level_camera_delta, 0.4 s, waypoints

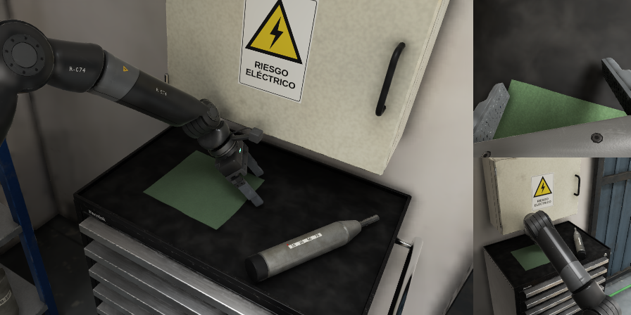R 94 663 797, 64 77 -6, -6 -3 -100, 105. Camera 686, 4 59 81, 100 -7 0

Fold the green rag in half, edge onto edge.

R475478461500495514460
